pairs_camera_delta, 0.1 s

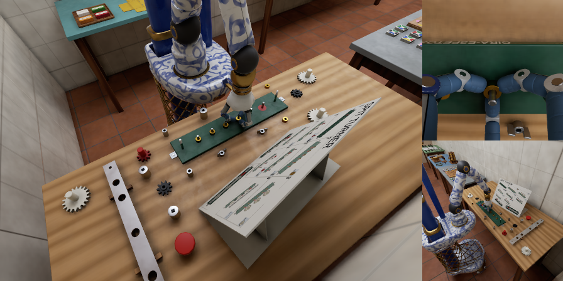R 102 -75 742, 5 57 82, 100 -5 -2, 15, tips 0 -16 132, 14 7 131, -13 7 132. Base. Camera 1423, -5 -57 -82

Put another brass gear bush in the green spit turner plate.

position x=+0 y=+0 z=+0 grip=-15 thumb thumb_x=+0 thumb_y=+2 thumb_z=-1 index index_x=-2 index_y=+0 index_z=-1 middle middle_x=+2 middle_y=-2 middle_z=-1 | base forward=+0 left=+0 turn_left=+0.0
